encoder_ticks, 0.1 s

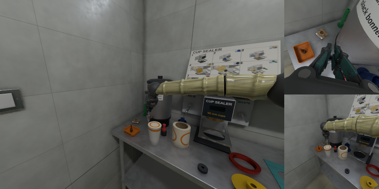R joints 130 20 64 92 99 54 50, 861 78 199, 57 22 -79, 36 -93 0, 11. Torso joints 395. Base. Camera 142 15 477, 96 16 -22, 16 -99 0
3530,2277,2775,3090,3176,2658,2618,11,395,0,0,2048

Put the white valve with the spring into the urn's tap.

3527,2276,2772,3092,3172,2654,2623,7,395,0,0,2048
